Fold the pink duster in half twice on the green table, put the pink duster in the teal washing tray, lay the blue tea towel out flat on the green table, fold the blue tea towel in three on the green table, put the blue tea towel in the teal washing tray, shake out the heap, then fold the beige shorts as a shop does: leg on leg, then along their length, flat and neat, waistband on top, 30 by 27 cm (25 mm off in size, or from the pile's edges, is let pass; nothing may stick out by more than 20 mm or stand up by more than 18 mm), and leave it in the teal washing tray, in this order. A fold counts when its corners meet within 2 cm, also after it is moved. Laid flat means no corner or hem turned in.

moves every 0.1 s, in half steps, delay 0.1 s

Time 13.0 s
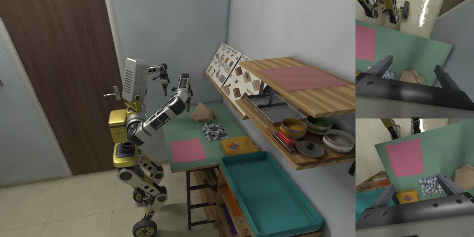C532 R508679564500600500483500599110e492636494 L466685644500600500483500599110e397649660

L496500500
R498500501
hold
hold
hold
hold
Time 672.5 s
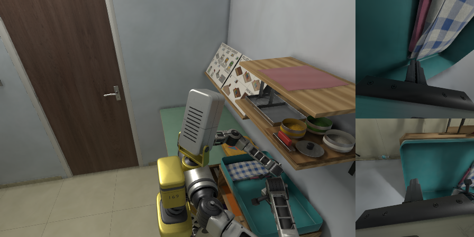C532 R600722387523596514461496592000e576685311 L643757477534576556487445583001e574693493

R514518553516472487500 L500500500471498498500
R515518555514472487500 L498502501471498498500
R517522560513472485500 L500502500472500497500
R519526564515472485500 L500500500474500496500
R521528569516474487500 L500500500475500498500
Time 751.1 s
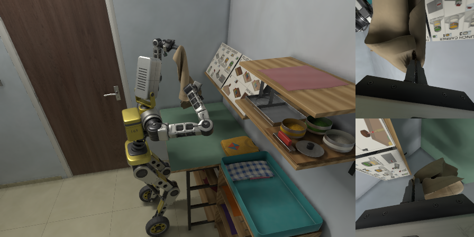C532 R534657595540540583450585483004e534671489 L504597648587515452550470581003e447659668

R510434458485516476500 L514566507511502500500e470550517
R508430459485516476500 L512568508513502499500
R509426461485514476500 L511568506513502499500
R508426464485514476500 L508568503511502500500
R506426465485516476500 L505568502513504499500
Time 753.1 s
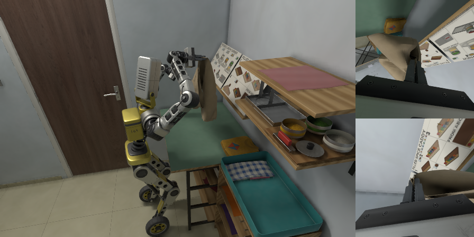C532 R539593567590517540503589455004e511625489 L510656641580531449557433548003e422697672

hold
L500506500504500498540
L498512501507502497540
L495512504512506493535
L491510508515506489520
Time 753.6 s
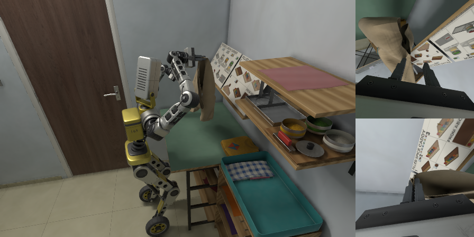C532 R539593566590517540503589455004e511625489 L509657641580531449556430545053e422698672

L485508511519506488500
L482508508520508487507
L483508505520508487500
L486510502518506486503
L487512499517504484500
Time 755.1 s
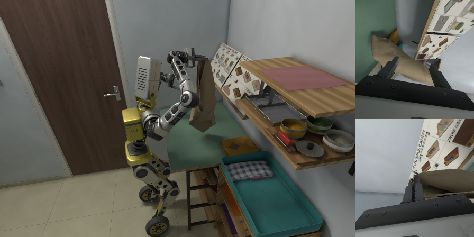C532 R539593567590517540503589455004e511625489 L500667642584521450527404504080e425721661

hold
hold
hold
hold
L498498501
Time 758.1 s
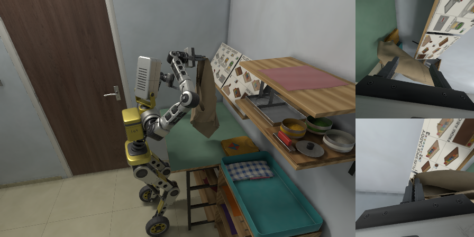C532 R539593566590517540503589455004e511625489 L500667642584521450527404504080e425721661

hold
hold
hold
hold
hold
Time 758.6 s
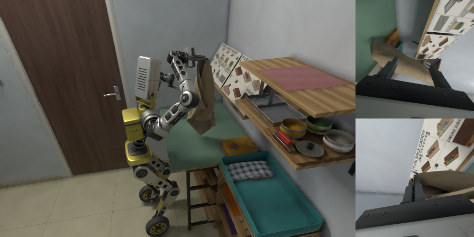C532 R539593566590517540503589455004e511625489 L500667642584521450527404504080e425721661

hold
hold
hold
hold
hold
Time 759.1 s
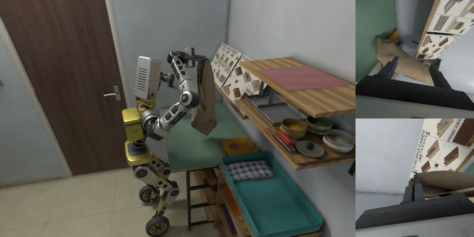C532 R539593566590517540503589455004e511625489 L500667642584521450527404504080e425721661

hold
hold
hold
hold
hold
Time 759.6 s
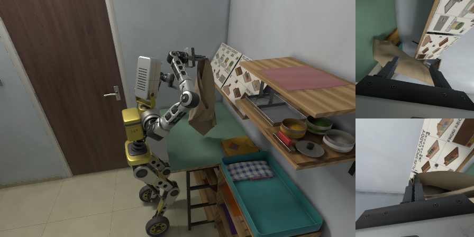C532 R539593566590517540503589455004e511625489 L500667642584521450527404504080e425721661

hold
hold
hold
hold
hold
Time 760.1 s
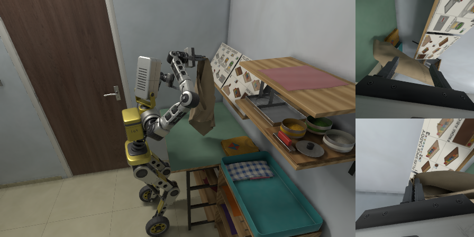C532 R539593566590517540503589455004e511625489 L500667642584521450527404504080e425721661

hold
hold
hold
hold
hold
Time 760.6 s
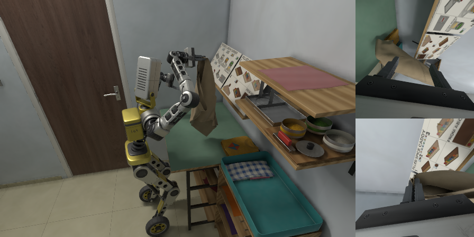C532 R539593566590517540503589455004e511625489 L500667642584521450527404504080e425721661

hold
hold
hold
hold
hold
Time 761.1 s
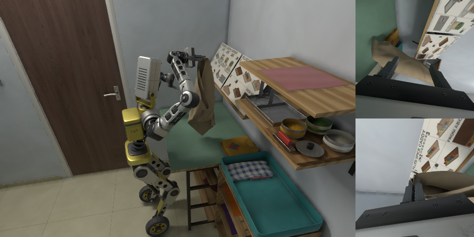C532 R539593566590517540503589455004e511625489 L500667642584521450527404504080e425721661

hold
hold
hold
hold
hold
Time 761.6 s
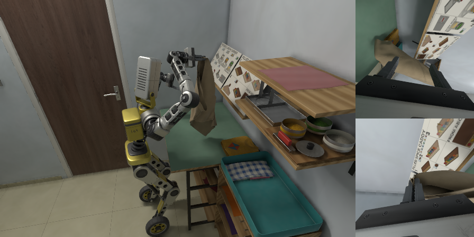C532 R539593566590517540503589455004e511625489 L500667642584521450527404504080e425721661

hold
hold
hold
hold
hold
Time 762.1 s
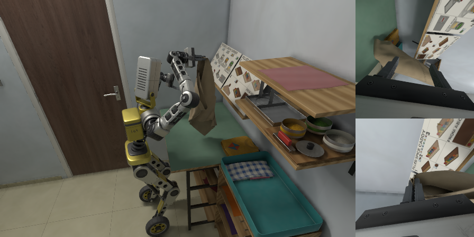C532 R539593566590517540503589455004e511625489 L500667642584521450527404504080e425721661

hold
hold
hold
hold
hold
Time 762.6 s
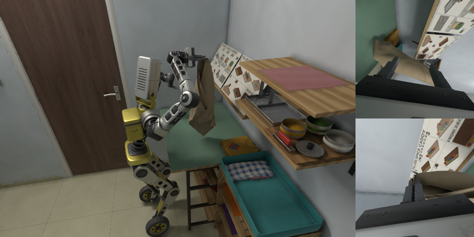C532 R539593566590517540503589455004e511625489 L500667642584521450527404504080e425721661

hold
hold
hold
hold
hold
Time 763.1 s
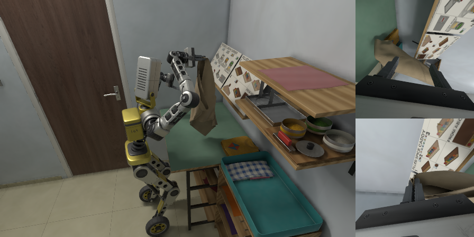C532 R539593566590517540503589455004e511625489 L500667642584521450527404504080e425721661

hold
hold
hold
hold
hold
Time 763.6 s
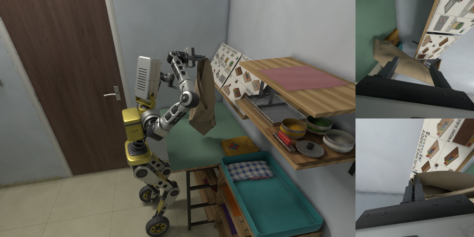C532 R539593566590517540503589455004e511625489 L500667642584521450527404504080e425721661

hold
hold
hold
hold
hold
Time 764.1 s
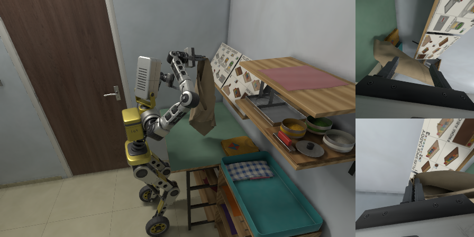C532 R539593566590517540503589455004e511625489 L500667642584521450527404504080e425721661

hold
hold
hold
hold
hold
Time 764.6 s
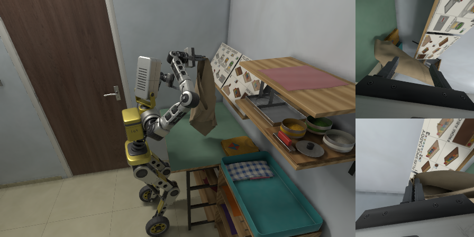C532 R539593566590517540503589455004e511625489 L500667642584521450527404504080e425721661

hold
hold
hold
hold
hold
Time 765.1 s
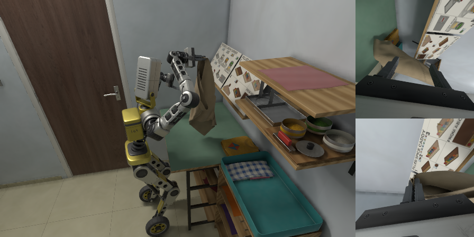C532 R539593566590517540503589455004e511625489 L500667642584521450527404504080e425721661

hold
hold
hold
hold
hold
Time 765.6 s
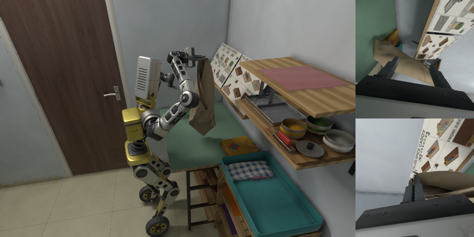C532 R539593566590517540503589455004e511625489 L500667642584521450527404504080e425721661

hold
hold
hold
hold
hold
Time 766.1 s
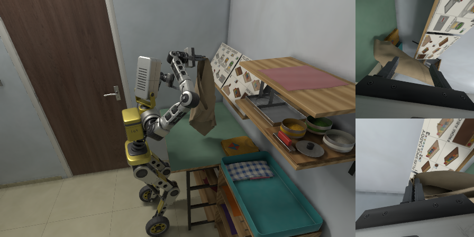C532 R539593566590517540503589455004e511625489 L500667642584521450527404504080e425721661

hold
hold
hold
hold
hold
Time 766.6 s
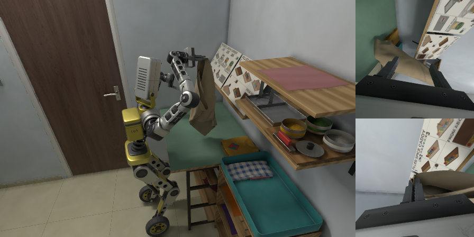C532 R539593566590517540503589455004e511625489 L500667642584521450527404504080e425721661

hold
hold
hold
hold
hold
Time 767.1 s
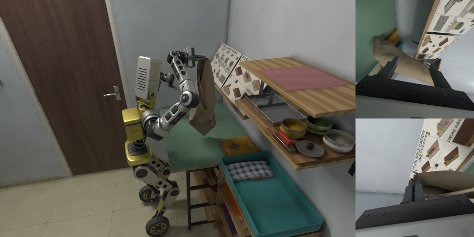C532 R539593566590517540503589455004e511625489 L500667642584521450527404504080e425721661

hold
hold
R500498500505502507500
R497496499510504513500
R495494498514506518500 L500500500
R495492498516508521500
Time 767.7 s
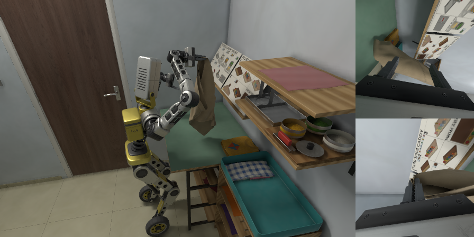C532 R539593566590520540498591458004e510624490 L500667642584521450527404504080e425721661

R495492498517510525500
R494492496521510528500
R495494498521510528500
R495494498521510528500
R495496498521510528500
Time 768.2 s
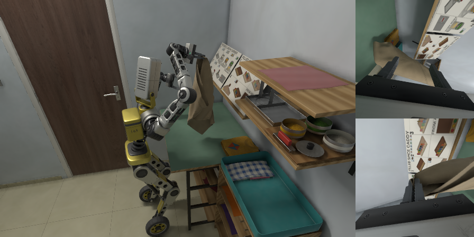C532 R538591566586535537473593476004e507621496 L500667642584521450527404504080e425721661

R495496498521510528500e482488514
R495496498523514523500
R495494498525518517500
R497494497527518517500
R498494496529518516500
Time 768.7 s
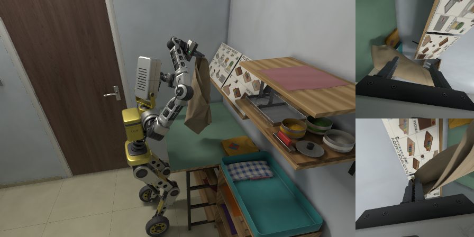C532 R536590565581547535450587500004e503619500 L500667642584521450527404504080e425721661

R497496497529520516500e490492502
R495496498527520517500e484488498
R495496498527518517500
R497496497527518517500
R499496498527518517500
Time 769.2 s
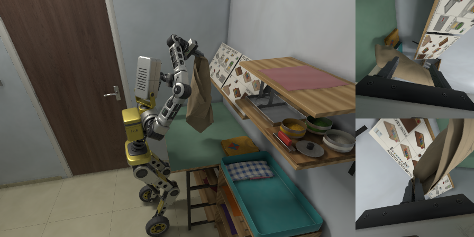C532 R536589565580550534440574531004e501617501 L500667642584521450527404504080e425721661

R497496499526518515500
R496498500526518515500
R495498498527518517500
R497496497527518517500
R499498498527520517500
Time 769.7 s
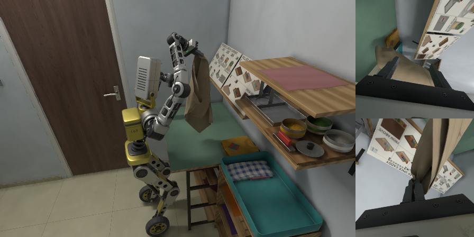C532 R535589564577554533438553558004e500617503 L500667642584521450527404505080e425721661

R498498501527520517500
R498498501527518517500
R497498499528518514500e497498497
R499500498527520512500
R500500500527520512500
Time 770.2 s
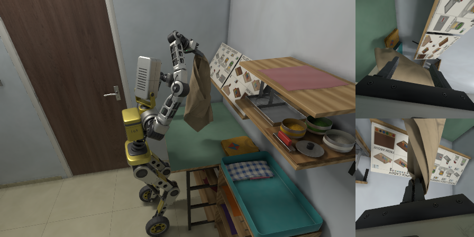C532 R535589564575557534444526579004e499616504 L500667642584521450527404504080e425721661

R499500503527520512500
R500498500527522512500
R499498498527522512500
R499498498527520512500
R500500500527520512500
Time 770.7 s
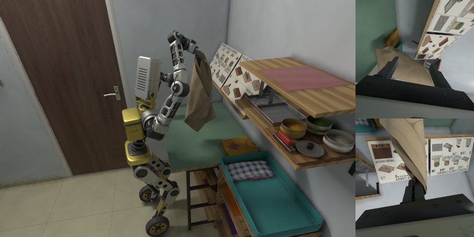C532 R535589564575557533460498592004e499616505 L500667642584521450527404504080e425721661

R500500500527520512500
R498500501529520511500e497494493
R498498501529522511500
R499498498527522512500e493494494
R500498500527520512500
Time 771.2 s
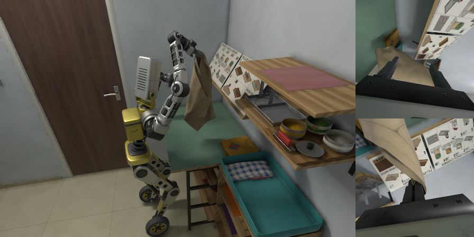C532 R535589564575557534481470593004e498616504 L500667642584521450527404504080e425721661

R500498500527520512500
R500500500528520514500
R500500500529522511500
R500498500529522511500
R497498499527520512500
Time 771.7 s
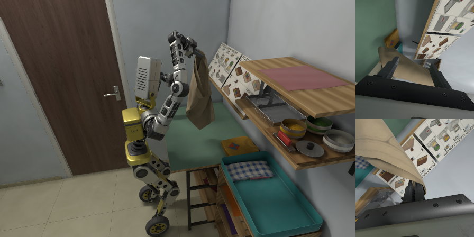C532 R535589564575557534504446584004e498616504 L500667642584521450527404504080e425721661

R498500501524518511500
R500500500521516508500
R500498500517512508500
R499498498513510505500
hold
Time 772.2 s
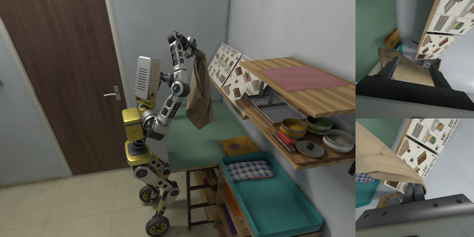C532 R535589564574557534522431569004e499616505 L500667642584521450527404504080e425721661

hold
hold
hold
hold
hold
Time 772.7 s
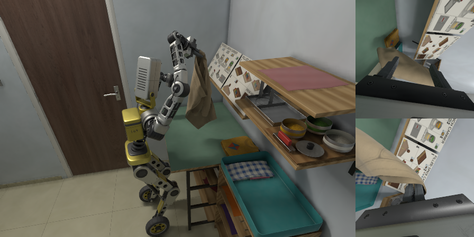C532 R535589564575557534524429566004e499617504 L500667642584521450527404505080e425721661

hold
hold
hold
hold
hold
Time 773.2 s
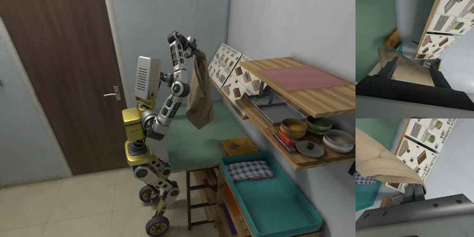C532 R535589564575557534524429566004e499617504 L500667642584521450527404504080e425721661

hold
hold
hold
hold
hold
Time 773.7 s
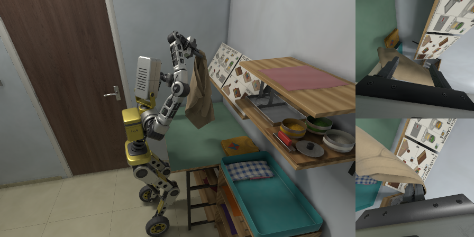C532 R535589564575557534524429566004e499617504 L500667642584521450527404504080e425721661

hold
hold
hold
hold
R500498500 L500498500
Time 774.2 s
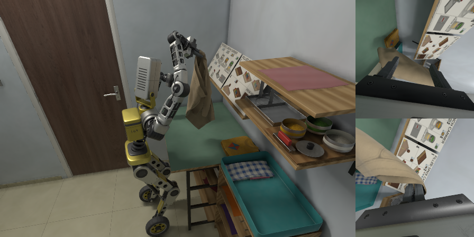C532 R535589564575557534524429566004e499617504 L500667642584521450527404504080e425721661

R500490500e495488498 L500490500e496490500
R498476501e495474498 L500478500e496476500
R497460499e496462502 L500464500e497464499
R498450501e492456506 L500452500e499454503
R500448500e490454507 L500450500e500452504
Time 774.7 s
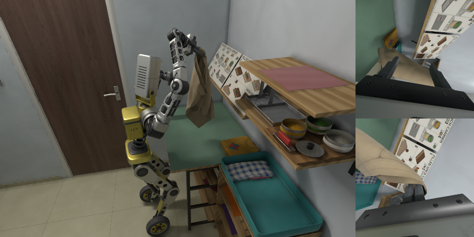C532 R534584564575557534524429566004e498612504 L500662642584521450527404504080e424716662

R500456500e495458504 L500456500e501458502
R500460500e498460501 L500460500e500462500
R500462500e500460500 L500462500e499464498
R498462501e502462499 L498462501e499464498
R498460501e500460500 L500462500e499464498
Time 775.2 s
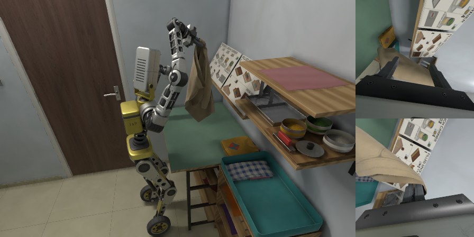C532 R535572564575557534524429566004e497600505 L500650642584521450527404505080e425704663

R500458500e498460501 L500462500e499462498
R500460500e500460500 L500462500e499462498
R500466500e506462498 L500466500e498466496
R500476500e514468492 L500476500e499476492
Re512484493 Le499490492
